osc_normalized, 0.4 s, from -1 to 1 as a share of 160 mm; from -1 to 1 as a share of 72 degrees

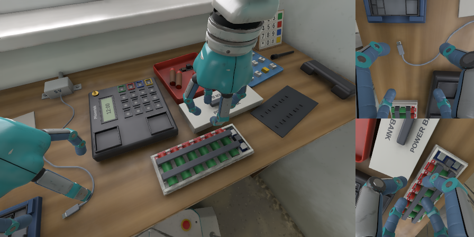R 332 -95 87, 1 0 -100, -100 -1 -1, 33, tips 0 -23 123, 24 0 124, 0 23 123, -25 0 124. L 233 165 75, 0 1 -100, 46 89 1, 91, tips 0 52 123, 52 0 123, 0 -52 123, -52 0 123. Base. Head -7 53. Camera 149 -9 313, 59 -7 -80, -12 -99 0

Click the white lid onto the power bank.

[0.351, -0.269, -0.104, 0.003, 0.002, -0.284, 0.46, 0.000, 0.000, 0.000, 0.000, 0.000, 0.000, 0.000, 0.000, 0.000, 0.000, 0.000, 0.000, 0.000, 0.000, 0.000, 0.000, 0.000, 0.000, -0.45, 0.000, 0.000, 0.000, 0.000, 0.000, 0.000, 0.000, 0.000, 0.000, 0.000, 0.000, 0.000, 0.000, 0.000, 0.000, 0.000, 0.000]
